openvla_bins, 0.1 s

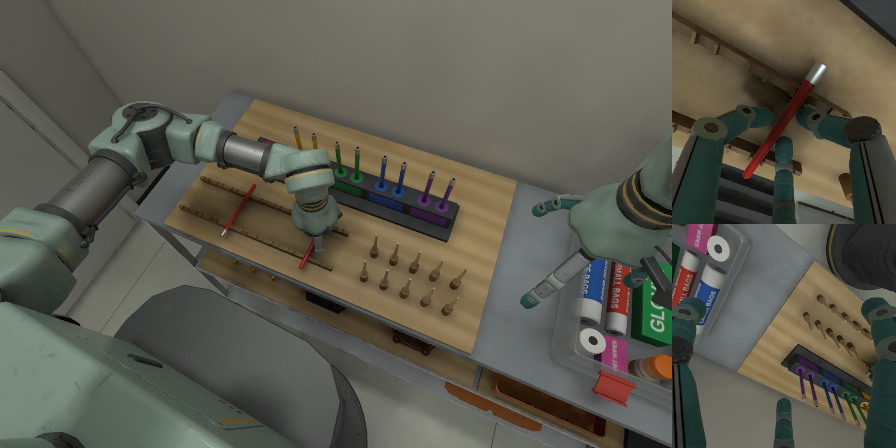R 314 50 495, 3 46 89, -94 -28 18, 142, tips 0 -82 147, 71 41 147, -71 41 147. L -38 24 810, 4 47 88, 81 -53 25, 26, tips 0 21 146, 18 -11 146, -18 -11 146. Base. Camera 1565, -4 -46 -89

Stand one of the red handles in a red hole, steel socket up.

128 128 128 128 128 128 255 128 128 128 128 128 128 128 128 128 128 128 128 128 128 128 47 128 126 128 126 129 128 130 129 128 128 128 128
